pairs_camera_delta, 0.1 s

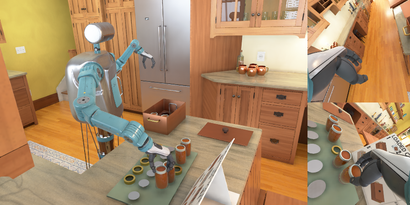R 32 279 963, 5 93 35, 98 -11 15, 40, tips 15 18 124, 24 73 125, 6 73 126. L -43 -305 1956, 5 93 36, -99 10 -11, 44, tips 15 -18 124, 24 -76 125, 6 -76 126. Base. Camera 735, -5 -93 -36

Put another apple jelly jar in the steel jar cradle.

R: position x=-1 y=-57 z=-6 rotation rx=-0.1 ry=-3.3 rz=-1.4 grip=-15 thumb thumb_x=+3 thumb_y=+34 thumb_z=-10 index index_x=-2 index_y=-17 index_z=-4 middle middle_x=-1 middle_y=-18 middle_z=-6 | L: position x=+0 y=+0 z=+1 rotation rx=+0.0 ry=+0.1 rz=+0.0 grip=+1 thumb thumb_x=+0 thumb_y=+0 thumb_z=+0 index index_x=+0 index_y=+0 index_z=+0 | base forward=+0 left=+0 turn_left=+0.0
